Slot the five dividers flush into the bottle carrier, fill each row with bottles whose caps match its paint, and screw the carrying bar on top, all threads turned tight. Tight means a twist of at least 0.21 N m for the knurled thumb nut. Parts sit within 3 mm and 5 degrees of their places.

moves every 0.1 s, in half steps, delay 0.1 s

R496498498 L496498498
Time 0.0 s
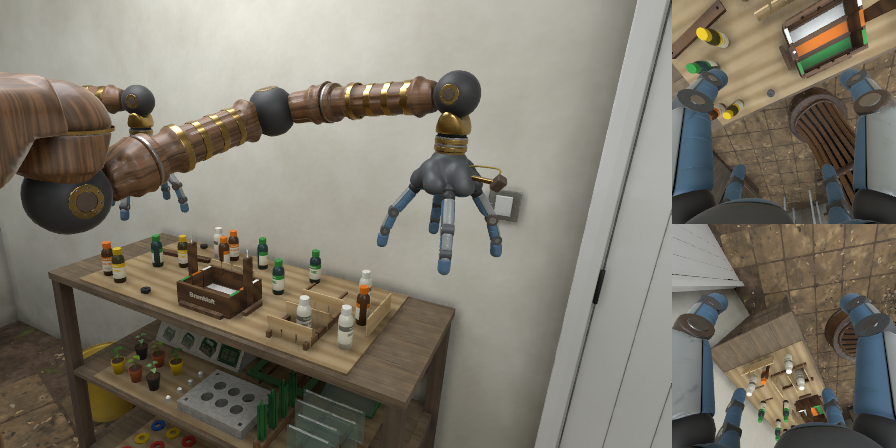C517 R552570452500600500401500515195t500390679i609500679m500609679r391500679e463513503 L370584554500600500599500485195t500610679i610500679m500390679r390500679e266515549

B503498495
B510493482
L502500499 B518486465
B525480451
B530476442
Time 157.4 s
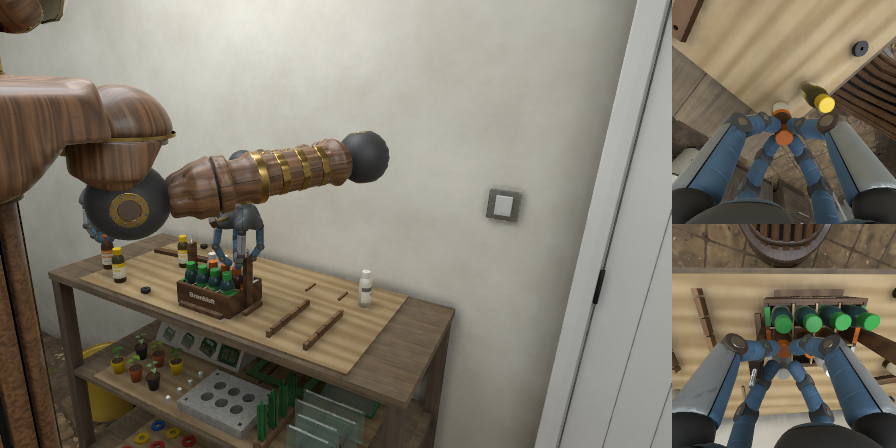C517 R435621546492600501471497596026t500477677i523500678m499523678r477499678e514532475 L318623594503599490589493456019t500519677i520500677m500480678r481500678e225539550

R517412499499506498500e498452486 L519408489501480502500
R533410501499506498500t500498501i502500501m501502501e504454474 L533404486500480500500
R554420503499508498500r499500500e507458466 L547408482500478500500
R571438504499508498500t500499501e510472463 L559420476501478502500
R588458505499508498500e515486459 L570430471501478502500
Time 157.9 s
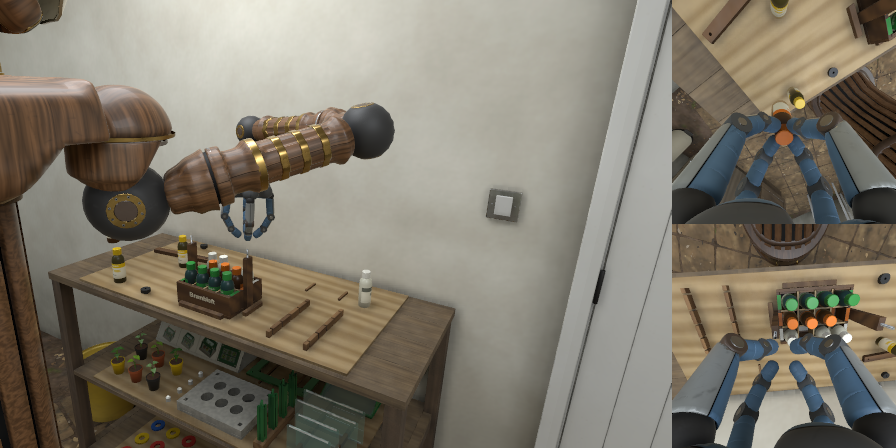C517 R444598547494600501478498597030t500475678i525500679m500525679r475500679e515518468 L327599590504600492596494474019t500519677i520500677m500480678r481500678e229524551

R596480504499508498500i501500500e515498460 L580442469500478500500
R598498505499506498500e515506465 L586454467500480500500
R598512505498506496500e516516471 L589466465500480500500
R596520506500506496500e515520474 L591474464499482498500
R596524504501506497500e514520476 L592478462499482498500e577482547
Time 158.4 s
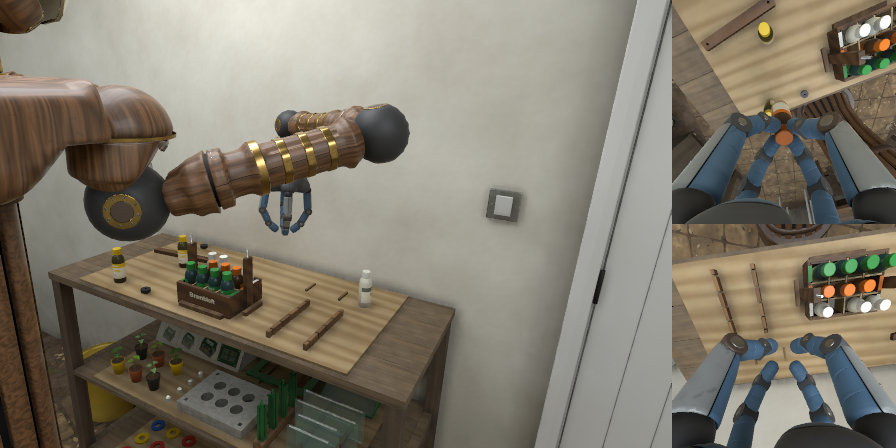C517 R471596549496600500484499599031t500474679i526500679m500525679r475500679e520518456 L350586582504600494600495495019t500519677i520500677m500480678r481500678e244510560

R596524504501506497500e511520480 L592482462500482500500e580514559
R596524504501506497500e509520485 L595482463500484500500e584514557
R594526505500504496500e508520488 L594484465501484497500
R594526505500504496500e506524493 L593482463501482497500e590500541
R594524505501506497500e505524498 L592482462500482500500e596518545
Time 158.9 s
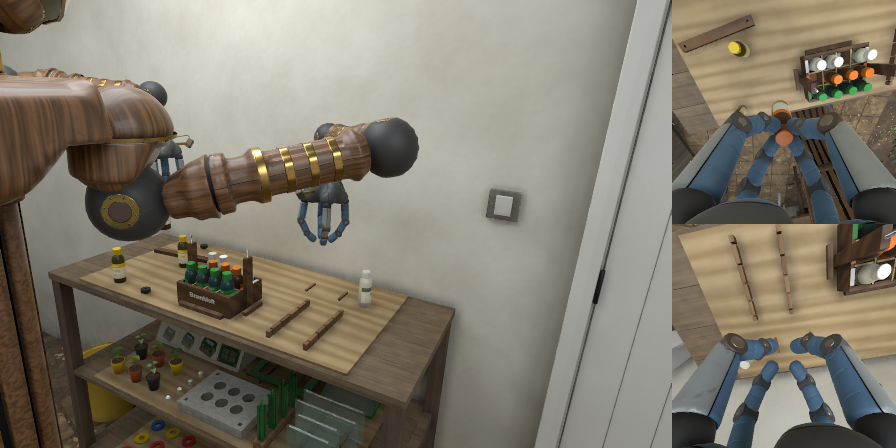C517 R498603551497600500489500599031t500474679i526500679m500525679r475500679e523523449 L377581572505600495599495512019t500519677i520500677m500480678r481500678e266508573

R594524505501506497500e504524500 L591484464500484500500e599504535
R594524505500506496500e502522505 L589486465501484497500
R585526504500506496500e501524508 L576498469501484497500i483499491m499518490
R571528504e501528513 L557518475501488497500
R550532504501504497500e500528515 L534542483501494497500
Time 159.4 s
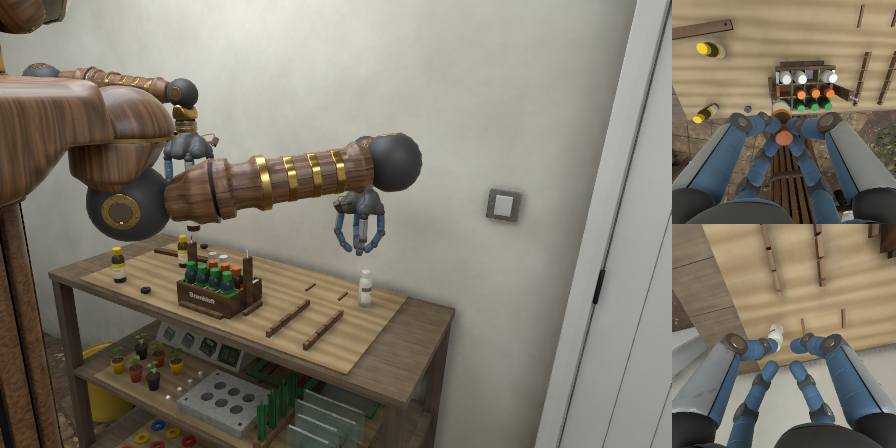C517 R524611552498600499494500600031t500474679i526500679m500525679r475500679e525529448 L401579563506600497596496527019t500519677i520500677m500480678r481500678e292506581

R526536504e499524513 L514564492499498498500
R505530502500502496500 L501568497
L496558500
L495536498
R498496496502500499500 L497514497
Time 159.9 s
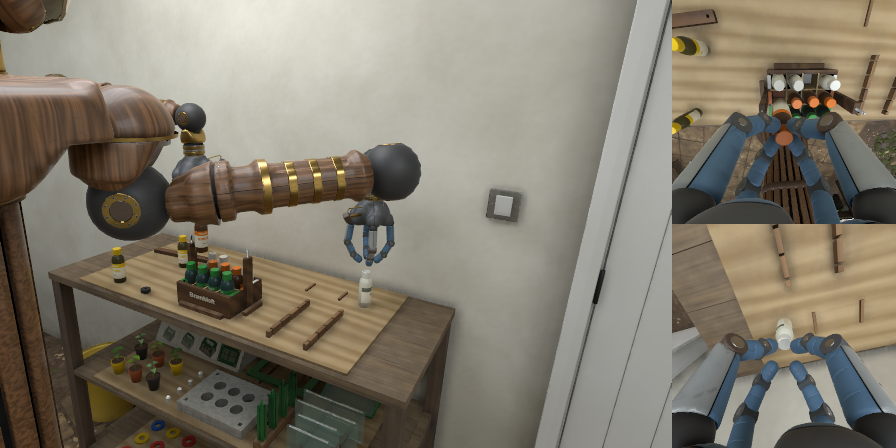C517 R530619553500600499496501600031t500474679i526500679m500525679r475500679e525534449 L405596562506600496595496529019t500519677i520500678m500480678r481500678e299513584

hold
R497498499
hold
hold
hold
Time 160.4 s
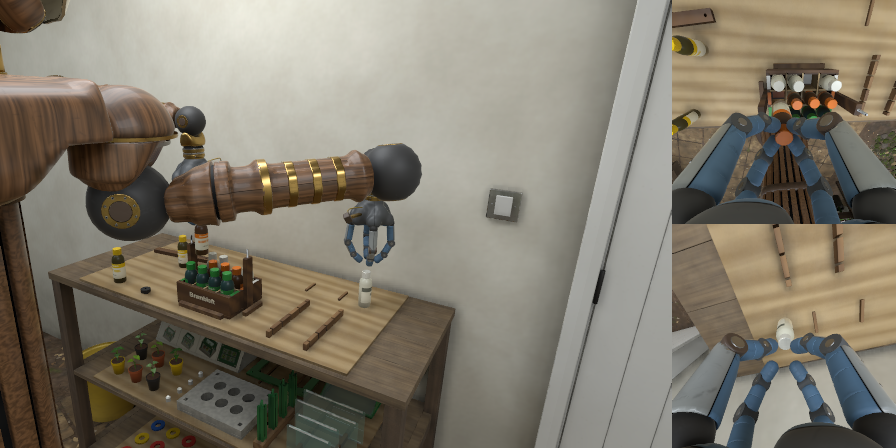C517 R530618553500600500496500600031t500474679i526500679m500525679r475500679e525534449 L405597562506600496596495529019t500519677i520500678m500480678r481500678e299514585

R494496501 L493498499
R492496501 L491498500
hold
hold
hold
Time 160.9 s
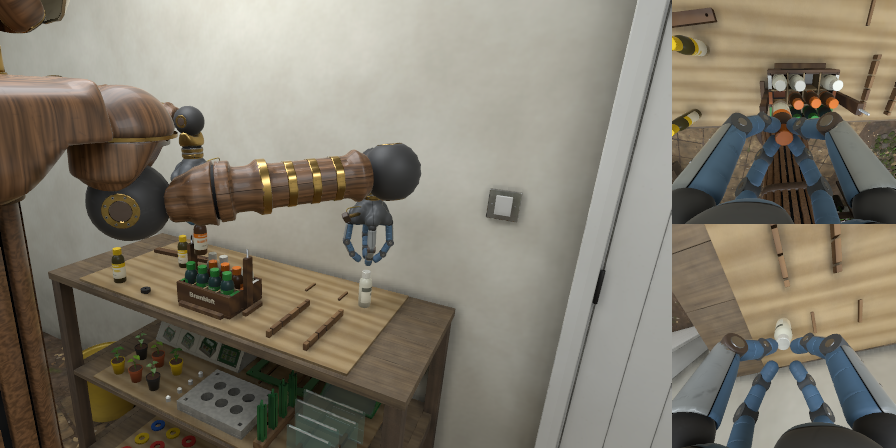C517 R529618553500600500496500600031t500474679i526500679m500525679r475500679e525534449 L404597562507600496596495529019t500519677i520500678m500480678r481500678e298514585

R497522497t500498500i502500500m500503500r498500500 L497510499
R497544497 L497526499
R497544499r498500500 L499542498
R497534499e499522512 L499548498501500497500
R497526497e498512510 L497550497
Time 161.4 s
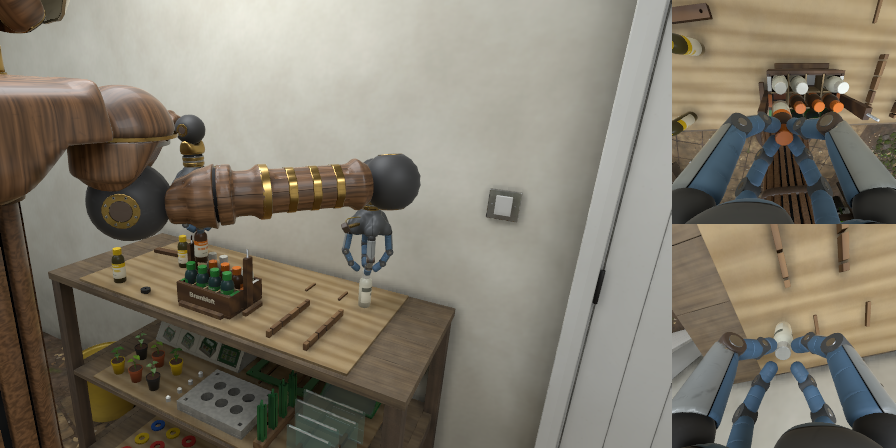C517 R529627553500600500496500600036t500473679i528500679m500528679r473500679e525539450 L405604562506600496596495529019t500519677i520500678m500480678r481500678e299517585

R497520497 L495548498
L497540499
R499500498 L497530499
L497532499
L497538499
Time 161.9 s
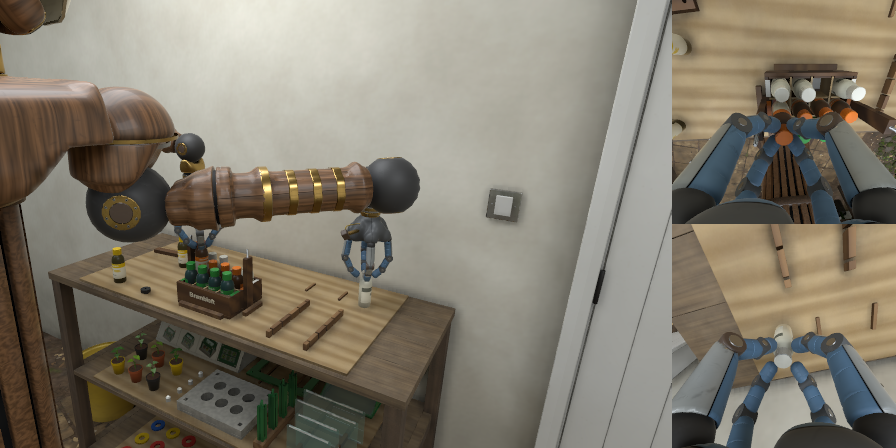C517 R529631553500600500496500600036t500472679i528500679m500528679r472500679e525540450 L404616562507600496595494529019t500519677i520500678m500480678r481500678e299524587

L497544499
L497546499
L497538499
L497526499
L497512497
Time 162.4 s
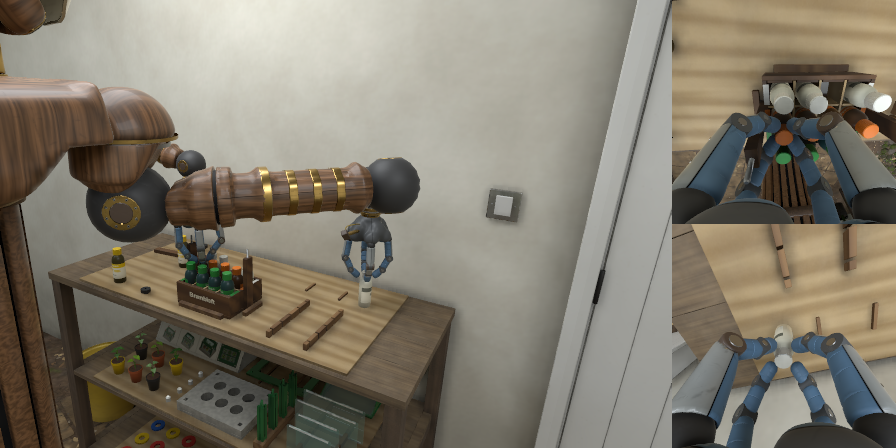C517 R529631553500600500496500600036t500472679i528500679m500528679r472500679e525540450 L404627562507600497595494529019t500519677i520500678m500480678r481500678e301530588

hold
hold
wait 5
Rt500506500i495500500m500495500r505500500 Lt500494497i491500495m499509495r509500495
Rt500512500i489500500m500489500r511500500 Lt500501500i499500500m500501500r501500500
Rt500511500i488500500m500488500r512500500 Li501500500m500499500r499500500
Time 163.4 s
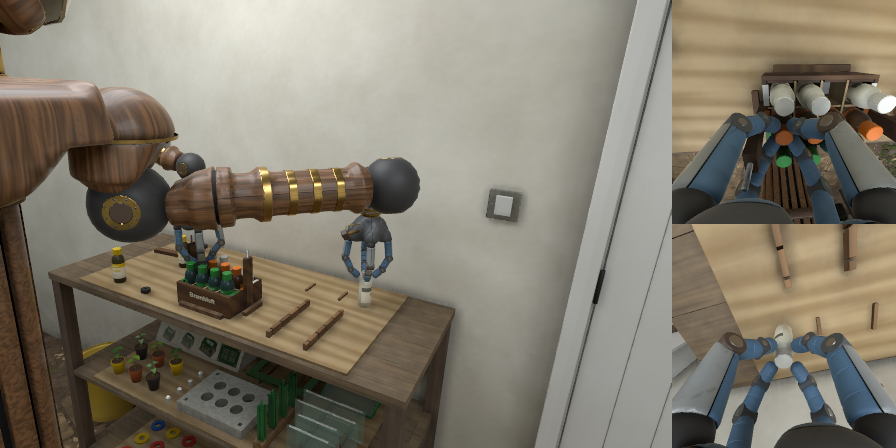C517 R529631553500600500496500600034t500474679i527500679m500527679r473500679e525540450 L404629562507600497595494529020t500519677i520500678m500480678r481500678e301531589

Ri495500500m500495500r506500500 Lt500501500i502500500m500499500r499500500
Rt500505497i496500498m500495497r505500497 Lt500501499i502500499m500498499r498500499
Rt500510494i488500493m500487492r513500492 Lt500502499
Rt500514491i482500489m500480488r520500488 Li501500500m500498500
Rt500515491i480499488m500478487r522500487 Lt500501500r498500500
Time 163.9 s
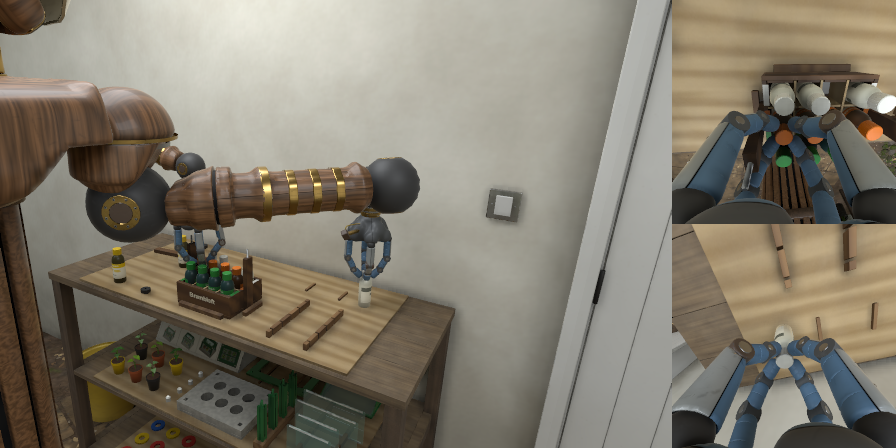C517 R529631553500600500496500600021t500482680i520500679m500522680r479500680e525540450 L404629562507600497595494529025t500522677i523500677m500477678r478500678e301531589

R497488499t500515491 L497488499t500502501i502500501m500498501r497500501
R497472497 L497470499i502500501
R488458499 L497450499i502500501
R472448501 L497434497t500502501
R447448504e495474513 L496420500
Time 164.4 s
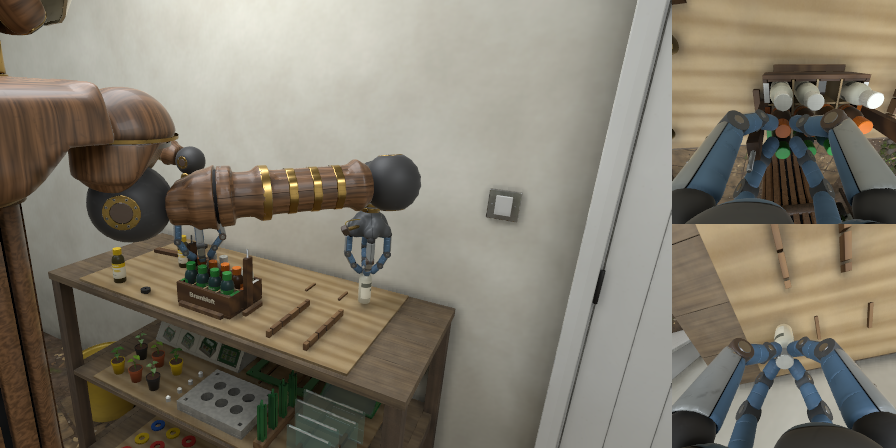C517 R529626553500600500496500600019t500482679i519500679m500521679r480500679e525538449 L404623562507600497595494529030t500524678i525500678m500475679r475500678e300528588

R422460506e492472521 L495408502
R407466508e491476524 L491416510500502500500
R402466506e490482526 L485438520501504502500m500499500
R400464507e489482529 L478462534501512502500
R398468508e487482534 L470484546501524502500
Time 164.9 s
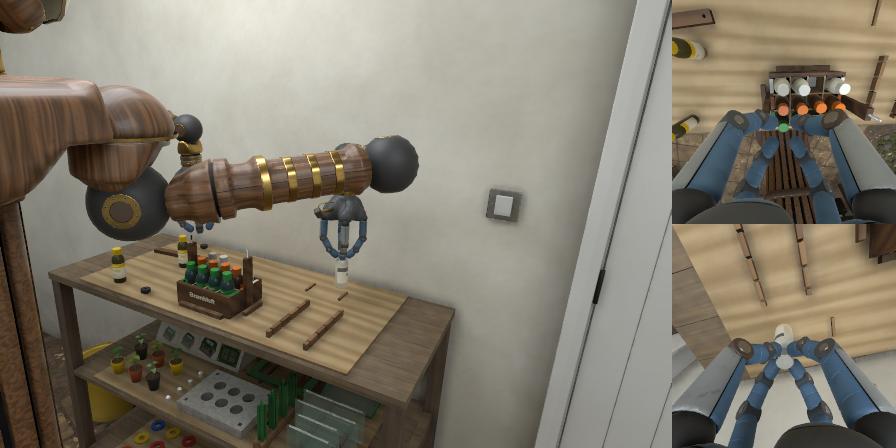C517 R508615555501600500496500600019t500482679i519501679m500521679r480500679e524530452 L403601564507600497596494528031t500526679i525500679m500475679r475500679e296516585

R399468509e484480538 L461504556503532501500
R401466509e483484540 L455520566503534501500
R400466507e480482544 L453528571503534501500
R399466505e478482545 L453530571503536501500
R402466506e475484548 L453530571504536500500
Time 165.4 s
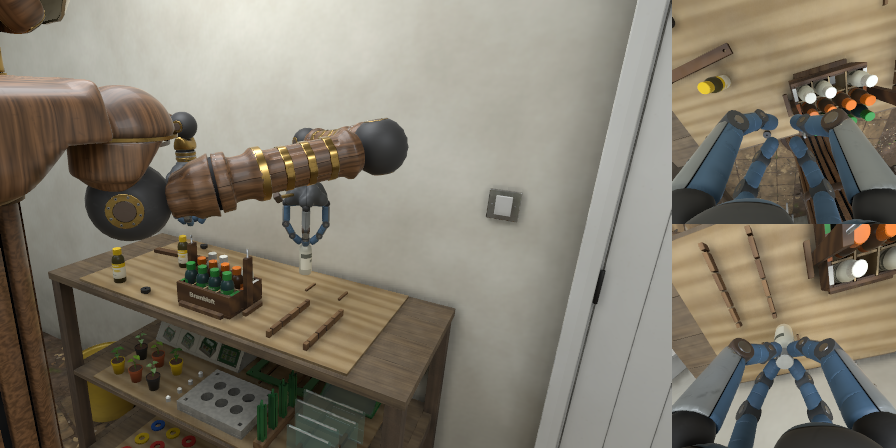C517 R480606557501600500496500600019t500482679i519501679m500521679r480500679e519523461 L392603581506600497600494499032t500526679i525500679m500474679r475500679e284521584

R402468506e472484551 L453530573504534500500
R400468507e471484552 L453530573505534502500
R402466506e467484554 L453530571505534502500
R404466505e463484556 L453528571503534501500
R404468505e461482554 L454528570503534501500
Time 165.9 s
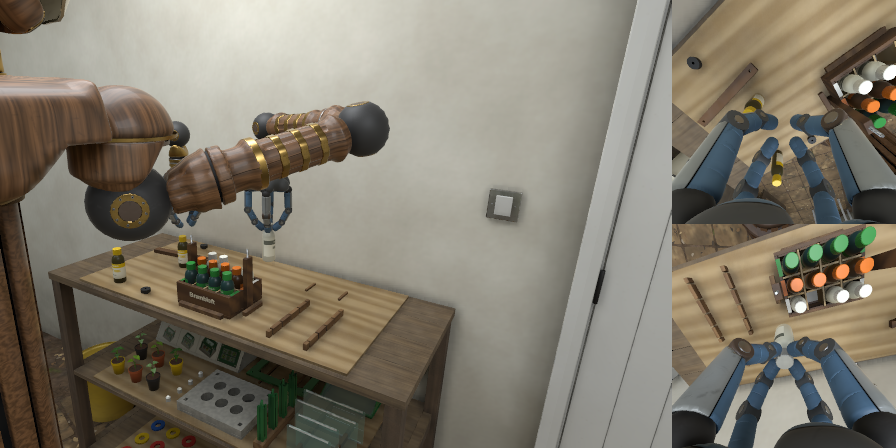C517 R452597559501600500496500600019t500482679i519501679m500521679r480500679e512517474 L379612602504600498594496465032t500526679i525500679m500474679r475500679e275529583

R413474506 L454528570505534502500
R429484503 L454530570505536502500
R452502501 L456528569503536501500
R475522498501502502500t500514492m499478487r521501487 L456528569503534501500
R490524498 L457532567503534503500
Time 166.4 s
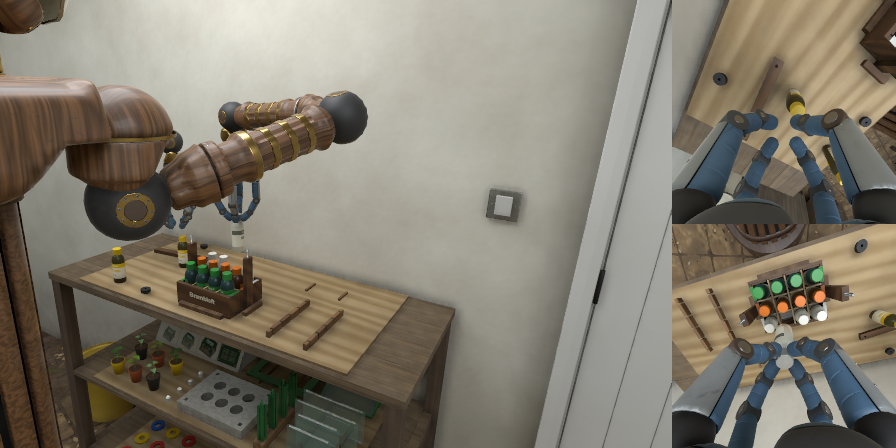C517 R431593561501600500496500600019t500482679i519501679m500521679r480500679e502514486 L366621623503600498576497435032t500526679i525500679m500474679r475500679e270536582

R497512497 L461536561503534503500
L469544549503534503500
L478554534503532501500
L487554521504528500500
L495546509504522500500
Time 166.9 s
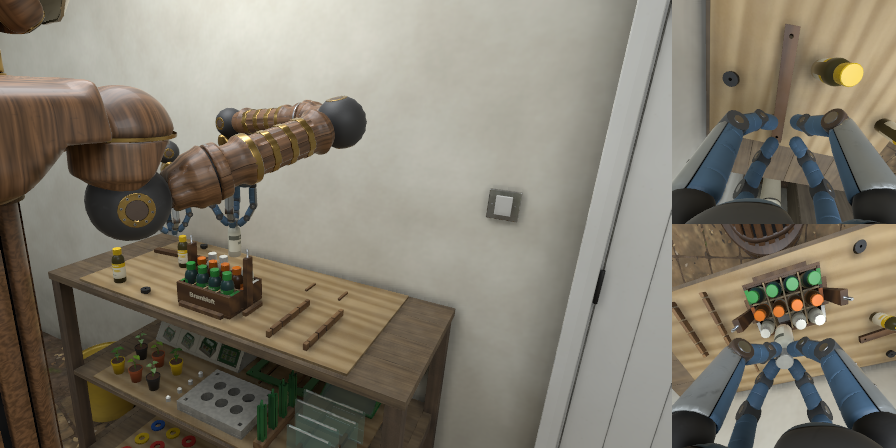C517 R429597561500600500497500600019t500482679i519500679m500521679r480500679e502516487 L356633639501600498551498414032t500526679i525500679m500474679r475500679e270544582

L500528500503514501500
L501510497
hold
hold
hold
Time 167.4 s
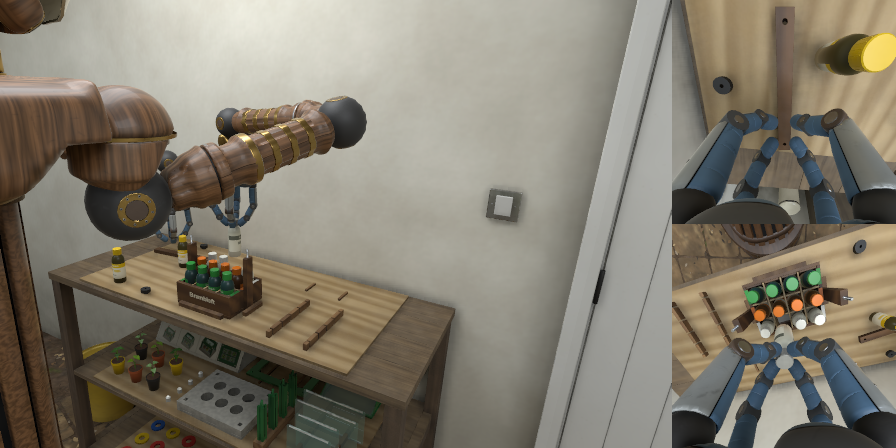C517 R429597561500600500497500600019t500482679i519500679m500521679r480500679e502516487 L355640641500600500541500409032t500526679i525500679m500474679r475500679e270548582

hold
R503498497 L503498497
R505498496 L506496493
hold
hold
R500498496
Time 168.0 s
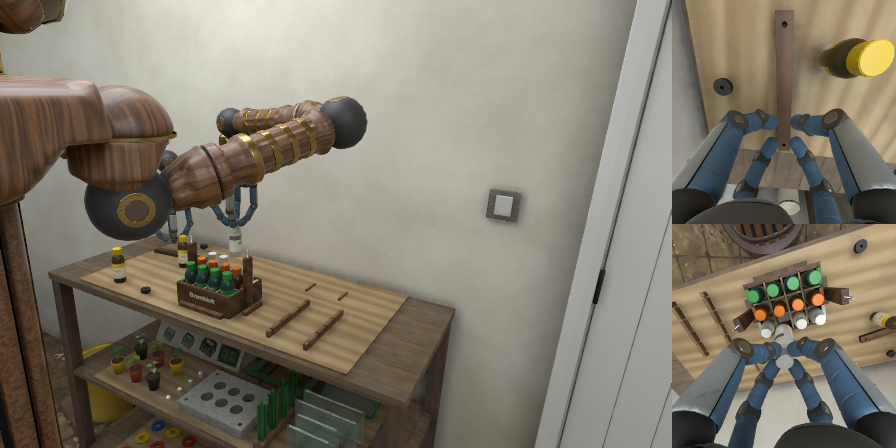C517 R430597561500600500497500600019t500482679i519500679m500521679r480500679e503516487 L356640640500600500541500409032t500526679i525500679m500474679r475500679e270548582

Re495496504
hold
hold
Lt500504500i504500500m500496500r496500500
Lt500509500i510500500m500491500r490500500
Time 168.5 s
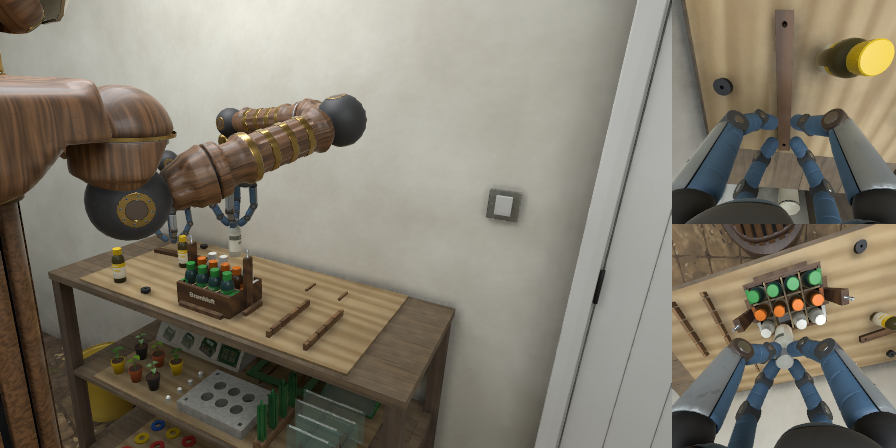C517 R429597561500600500497500600019t500482679i519500679m500521679r480500679e502515487 L356640640500600500541500409032t500526679i525500679m500474679r475500679e270548582

Lt500512500i513500500m500488500r487500500
hold
hold
hold
R501500497 L501502497
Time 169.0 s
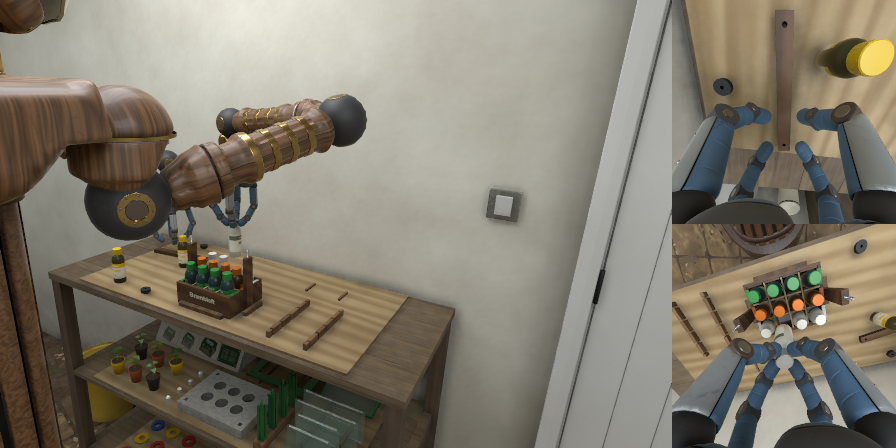C517 R430597561500600500497500600019t500482679i519500679m500521679r480500679e502515487 L356640640500600500541500409057t500539679i538500679m500462679r462500679e271548582

R502514495 L501520497
R502528495501498502500 L501538497
R501540497 L499540498
R501548497 L499532498
R500550496e501528508 L499524498
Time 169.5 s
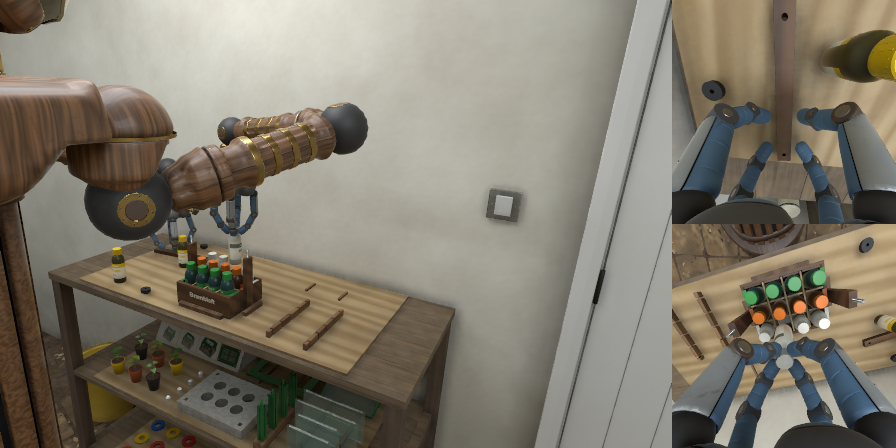C517 R430604561499600500496500600019t500482679i519500679m500521679r480500679e503519487 L356648640500600500541500409058t500539679i539500679m500462679r461500679e271551583

R500546496e502524505 L501520497
R500536496e501520506 L500518496
R500528496 L498514496
R501532497 L499506498
R501540497
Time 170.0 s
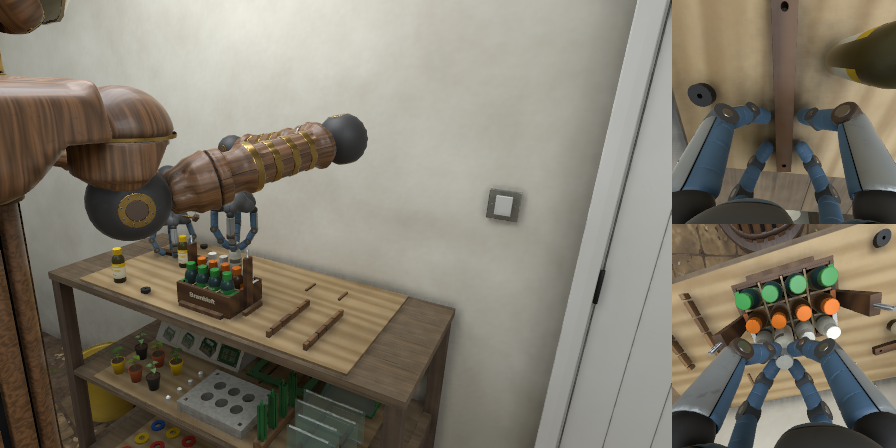C517 R430616561499600500496500600019t500482679i519500679m500521679r480500679e504525489 L356654640500600500541500409058t500539679i539500679m500462679r461500679e272555583

R501544497
R501544497
R501536497e497518508
R501524497e498512505
hold
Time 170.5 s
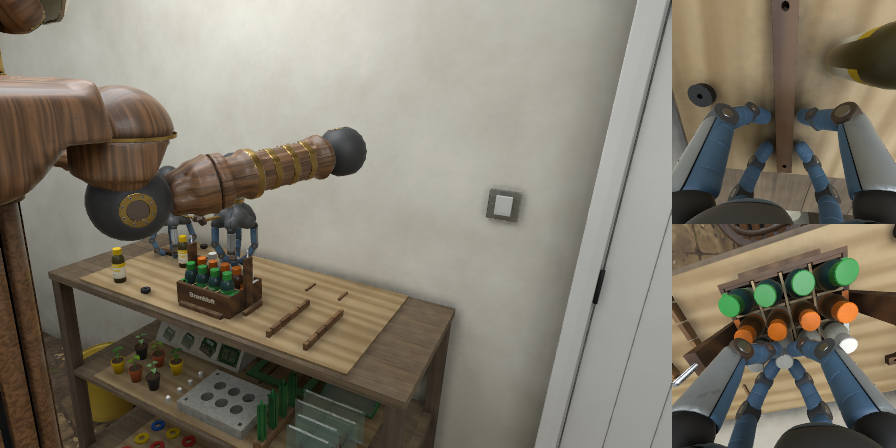C517 R430628561499600500496500600019t500482679i519500679m500521679r480500679e504532490 L356654640500600500541500409058t500539679i539500679m500462679r461500679e272555583

R500500496
hold
hold
Rt500510495i486500492m499484491r515501492 Lt500497500i497500500m500503500r503500500
Rt500503499i496500498m500495498r504500498 Lt500491500i492500500m500508500r508500500
Rt500499500i501500500m500501500r499500500 Lt500488500i488500500m500511500r511500500
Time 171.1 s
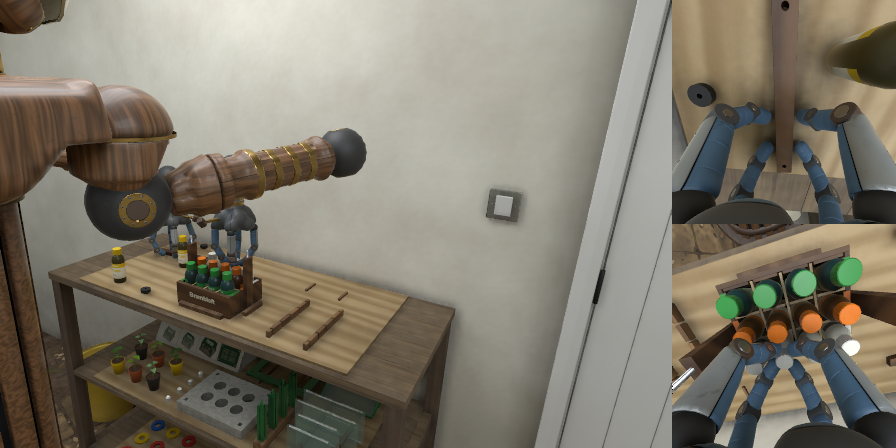C517 R430628561499600500496500600020t500482679i519501679m500521679r480500679e504532491 L356654640500600500541500409054t500537679i537500679m500463679r463500679e272555583

Rt500499500i501500500m500501500r499500500 Lt500488500i488500500m500512500r512500500
Rt500498499i502500499m500501499r499500499 Lt500500499i499500499m500501499r501500499
Rt500498499m500502499r498500499 Lt500496496i494501495m499507495r505499496
Rt500494500i505500500m500505500r495500500 Lt500491494i487502492m499514492r511499493
Rt500495500r495500500 Lt500489494i484502492m499516492r515498492
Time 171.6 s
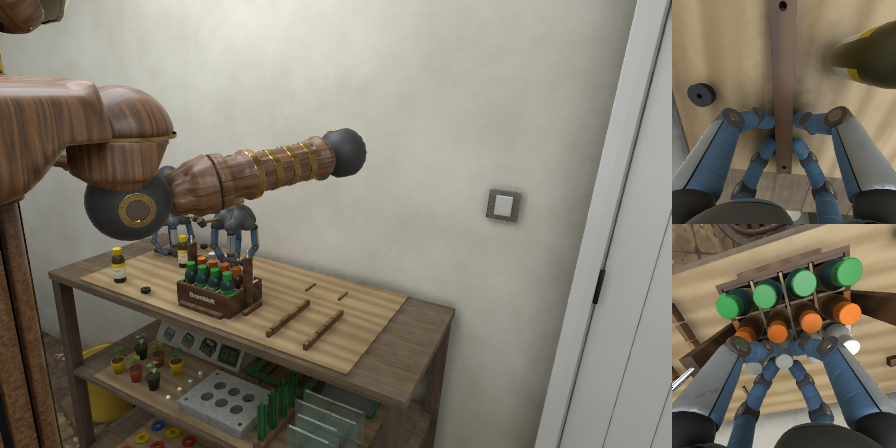C517 R430628561499600500496500600026t500478679i522501678m500524679r477500678e504532491 L356654640500600500541500409038t500529678i529499677m501471677r471501677e272555583

Rm500501500 Li486503493m498513493
Rr499500500 Li488505494m495510495r512496494
R501494497 L501494497i490508495m493509496
R501478497 L501480497i490509495m492509496r511495495
R501458497 L501460497
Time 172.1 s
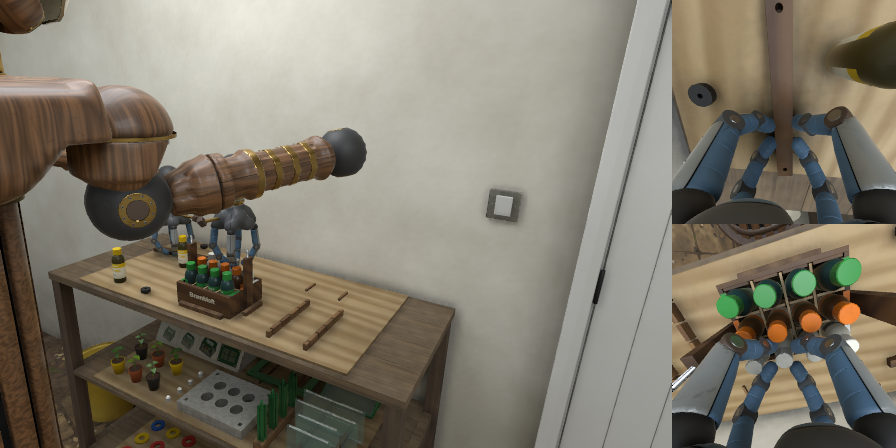C517 R430628561499600500496500600033t500474679i526501679m500526679r473500679e504532490 L356654640500600500541500409032t500527677i525496676m504475675r474503676e272555583

R504440494 L502440495t500491496i490510496m492509496r511494495
R513430490r501500500e504462485 L504422489500502500500
R529428481e513458470 L512408482500504500500i490511495m491509495e503462501
R545434474e524464455 L519402474
R566454462 L529404461498504501500t500490495i490512495m490509496r512493495
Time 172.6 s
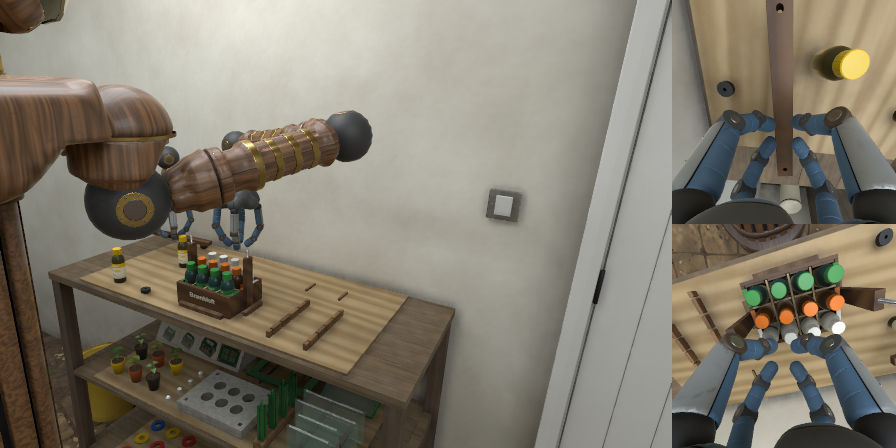C517 R433612559499600501496499600033t500474679i526501679m500526679r474500679e506523485 L357636639500600501539500408033t500527677i525496676m503475676r474503676e270545582

R583476455 L537412451498504501500
R589496450e541500425 L547426438498504501500i491513495m489508496r512492494
R591506449e537502425 L554440428498504501500
R589508450499500498500e533506426 L558454422
R587510451e531510425 L559466420500502500500
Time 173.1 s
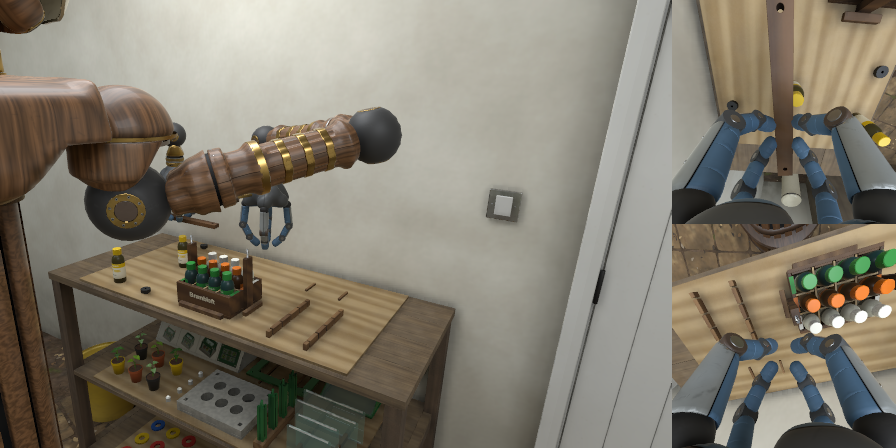C517 R458606546499600501496499600033t500474679i526501679m500526679r474500679e517519464 L369613622500600501536501407033t500528677i526497676m503475676r474503676e272533582

R584510452e525508428 L561476416500504500500m488508496r513491494
R579508456e518508437 L563482415497504499500
R563504466 L563486415497504499500
R542504475 L562488414
R519502487 L561488414
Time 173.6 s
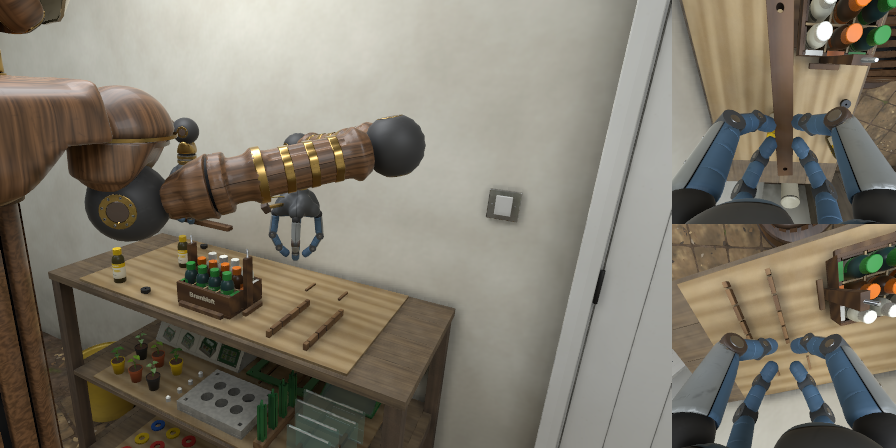C517 R478609535499600501496499600033t500474679i526501679m500526679r474500679e524521443 L387608599500600501533501406033t500528677i525497676m503475676r474502677e282528585

L559486415499502498500
R497498499 L560486417499504498500t501489494m487508495r513490493
L561488416498504501500
R499498498 L560488417498504501500
L553488422
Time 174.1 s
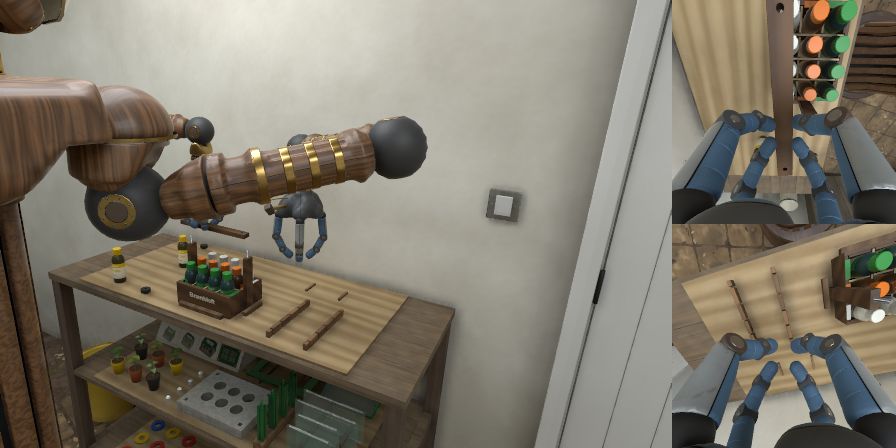C517 R480609534500600500496500600033t500474679i526501679m500526679r474500679e525522440 L405605575499600500531501405033t500527677i525497676m503475676r474502676e300524587

L541490438499502498500
L529492457
L513494479
L500498496t501490495i490513495m488509496r513489494
hold
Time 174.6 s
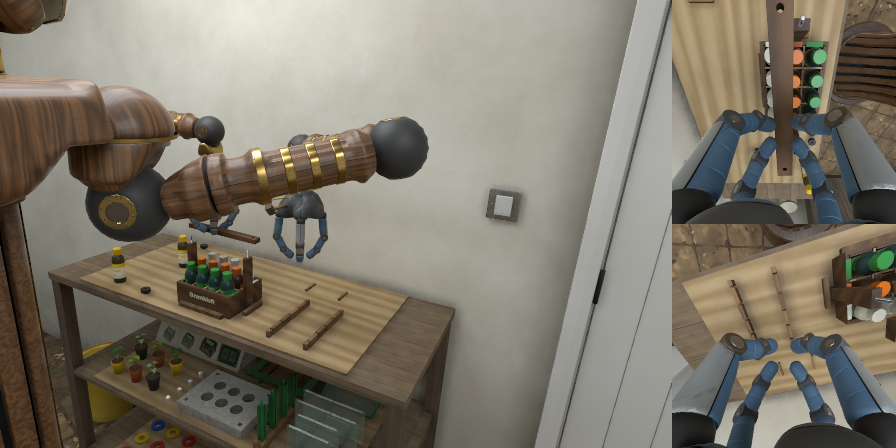C517 R480609534500600500496500600033t500474679i526501679m500526679r474500679e525522441 L414603563500600501529501404033t500527677i526497676m503475676r474502676e313522587

hold
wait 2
R496498500 L496498500t501490495m487510495r513488493
hold
hold
L497500497
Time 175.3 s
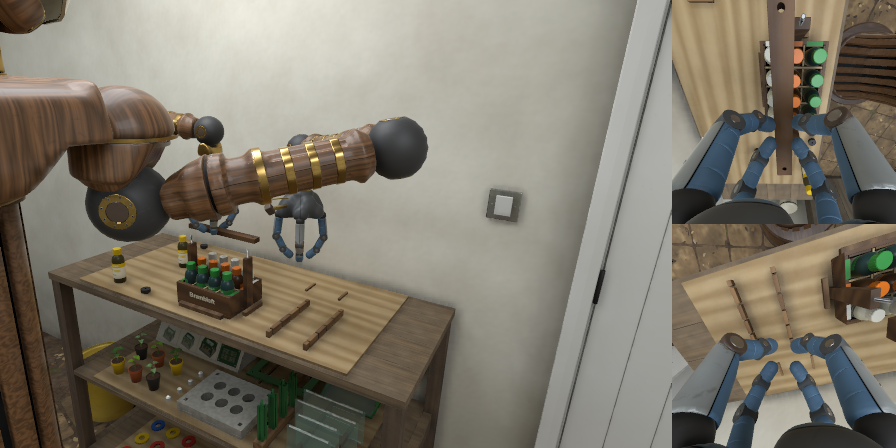C517 R480609534500600500496500600033t500474679i526501679m500526679r474500679e525522441 L413603563500600500529500404033t500527677i525497676m503475676r473501677e312523587

L493502490
L489506481497502499500
L488508477
L489508479500502500500
L492508486500502500500
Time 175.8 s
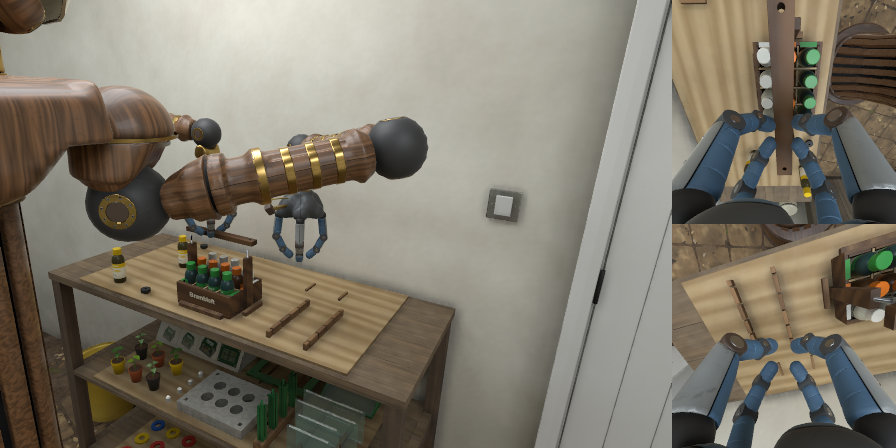C517 R480609534500600500496500600033t500474679i526501679m500526679r474500679e525522441 L412604561500600499528499404033t500527677i525497676m503475676r473501677e311524588

L495508493
R497498499 L497508497
L497508497
L497508497
L497508499
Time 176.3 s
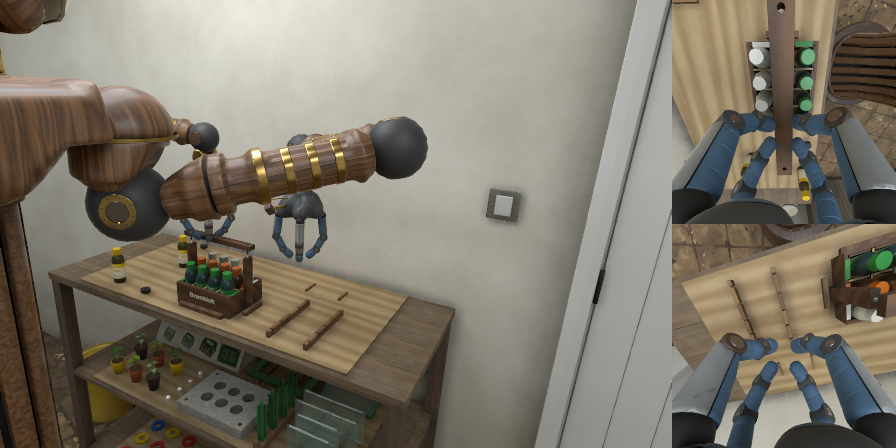C517 R480609534500600500496500600033t500474679i526501679m500526679r474500679e525522441 L411607558500600499528499404033t500527677i525497676m503475676r473501677e312525588

L497504499
hold
hold
L497508499
L497518499
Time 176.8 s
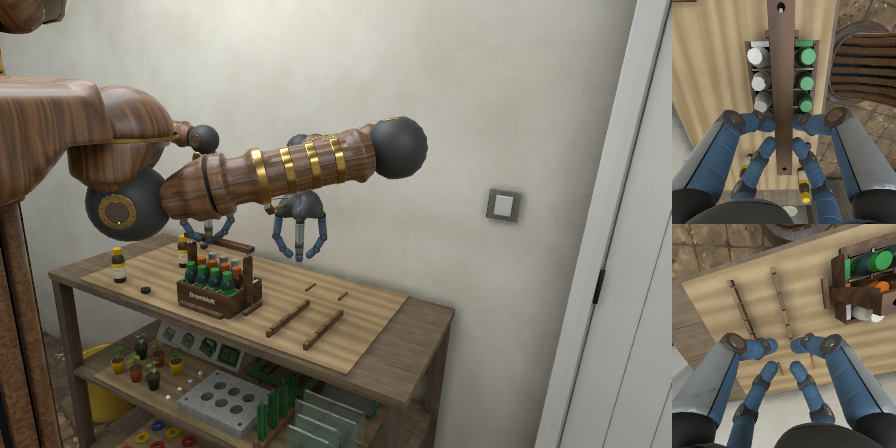C517 R480609534500600500496500600033t500474679i526501679m500526679r474500679e525522441 L411608558500600499528499404033t500527677i525497676m503475676r473501677e312525588

L497520499t501489495
L497518499
L497512499
hold
hold
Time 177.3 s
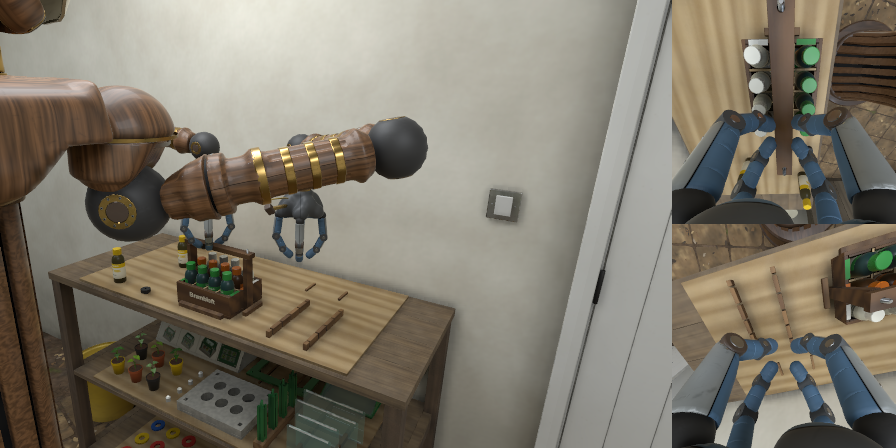C517 R480609534500600500496500600033t500474679i526501679m500526679r474500679e525522441 L411613558500600499528499404033t500527677i526497676m503474676r473501677e312528589

Rt500497500i503499500m500503500r497500500 Lt501492496i492504496m496508496r510496495
Rt500495500i505499500m500505500r495500500 Lt500497499i497503499m497503499r503497499
Lt500501500i500501500m500499500r499500500
Lt500502500i501501500m499499500r498500500
Ri501500500 Lt500502500i502501500m499498500r498499500
Lt500502500i503501500m499498500r497499500
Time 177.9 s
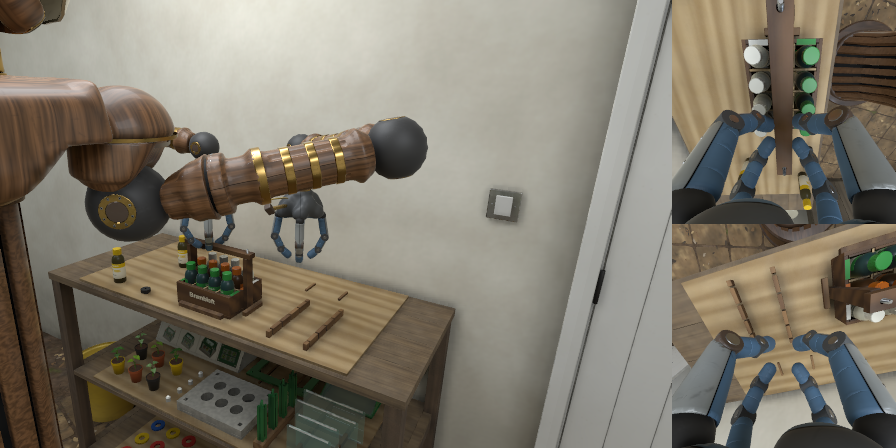C517 R480609534500600500496500600042t500469679i531500679m500531679r469500679e525522441 L411613558500600499528499404036t500529677i527495676m504473676r472502677e312528589

Lt500506500i507502500m498493500r494499500
Lt500508500i509504501m497491501r491498501
Lt500506501i508503502m497492502r493499502
Lt500503501
L497496499t500501501i502501501
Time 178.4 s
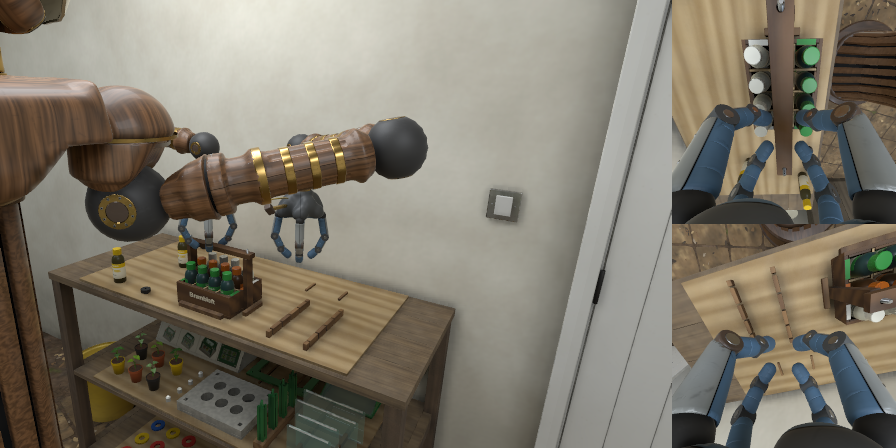C517 R480609534500600500496500600042t500469679i531500679m500531679r469500679e525522441 L411614558500600499528499404053t500537678i536499677m501464677r464501678e312528589

L497480499i501501501m500499501
R496494500 L496460500r499499500
R487478501500492500500 L493446505m500499500
R477462502500484500500 L493444514
R453468508499480498500e488482533 L486460532
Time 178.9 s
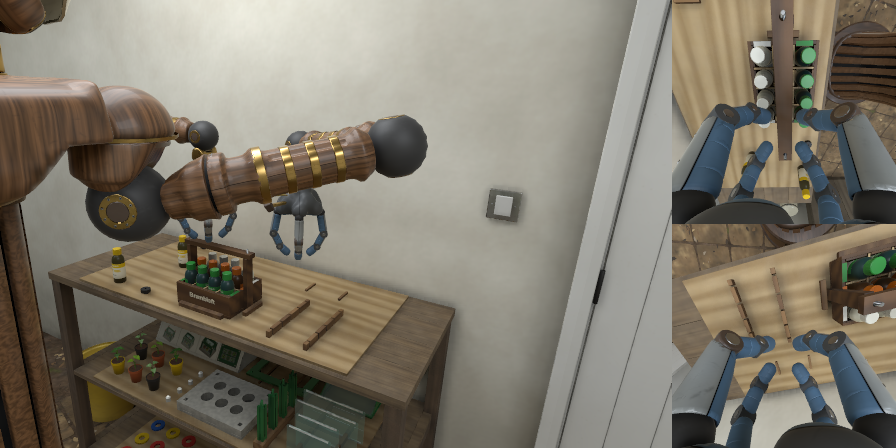C517 R479607534499600501494499600042t500469679i531500679m500531679r469500679e525521441 L411606559500600499528499404056t500538679i538500679m500462679r462500679e311524588

R428482516499478498500e485488555 L481480550502500499500
R409492521500474500500e480498570 L474508566
R397496524500472500500e477500578 L470526581502500499500
R395498524500472500500e472504585 L470534585
R394498523500472500500e468508586 L470536585504498498500
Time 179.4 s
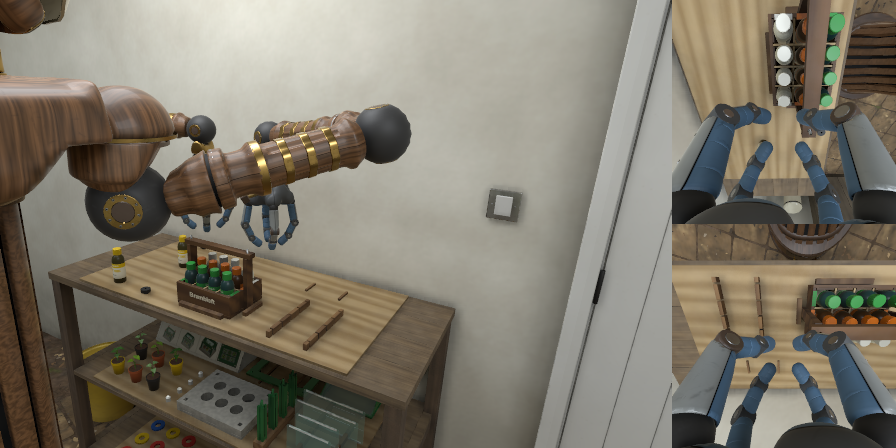C517 R456602540500600500468500595042t500469679i531500679m500531679r469500679e520518455 L405604577501600500528500404057t500538679i538500679m500462679r461500679e302524587

R393498521500470500500e464506586 L469536584
R393496521501470502500e457508587 L469534584504500498500
R395498520501472502500e454510584 L470536585
R395498520501472502500e448510584 L470536585504500500500
R396498522501472502500e442508582 L470536585
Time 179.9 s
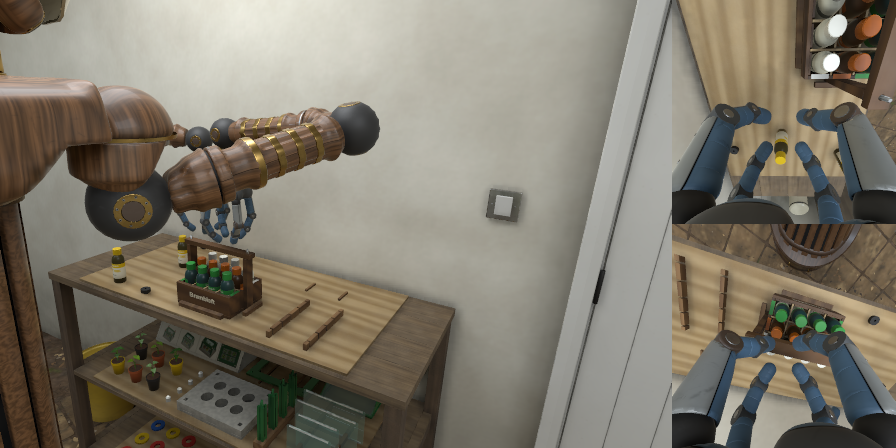C517 R426602546501600500443500582042t500469679i531500679m500531679r469500679e508518479 L397615602502600501528501404057t500538679i538500679m500462679r461500679e293532588

R398498521501472502500 L472536585504498498500
R398498521500470500500 L472534585
R398498521500470500500e428512575 L472534585504500498500
R397500519501470502500e424512571 L472536585505500498500
R397504519503470501500e424518566 L472534585
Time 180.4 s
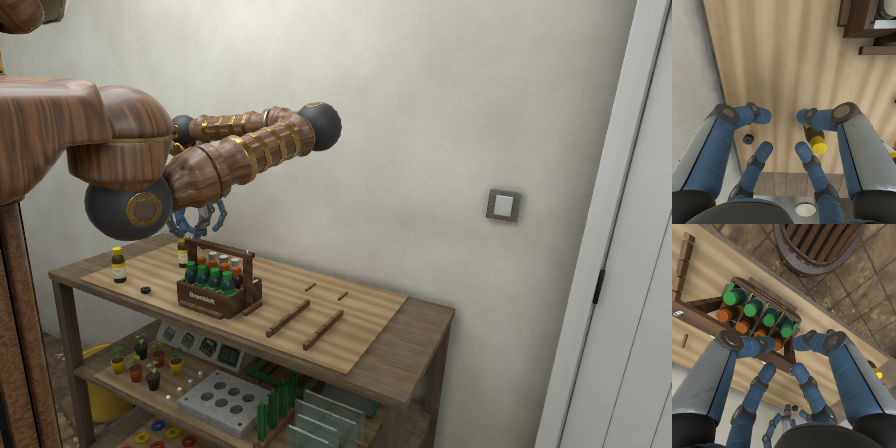C517 R397602553501600499422501562042t500469679i531500679m500531679r469500679e490520502 L388626627502600503529502404057t500538679i538500679m500462679r461500679e290539588

R401514519503468501500e422520561 L473534582504500500500
R406528520501466502500e424528555 L473534582504500500500
R415542516501466502500e430538548 L476534580
R425554513503464501500e435544542 L478530575
R441570511503464501500e451556533 L482522558506498499500
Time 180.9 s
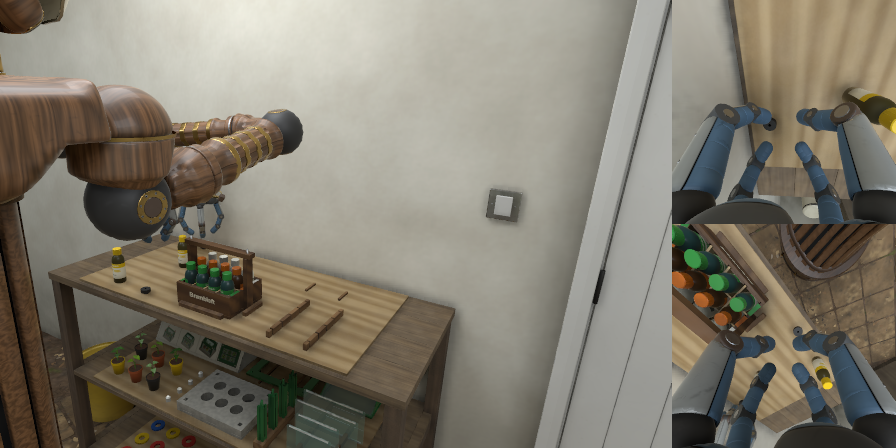C517 R370610559501600499406501534042t500469679i531500679m500531679r469500679e467526519 L380636651503600504529503404057t500538679i538500679m500462679r461500679e293547588

R453580508501464502500e461560526 L487514541
R469590503501466502500e467556519 L495504519
R481592502503470501500
R493576499503476501500 L502498495
R499552498503484503500
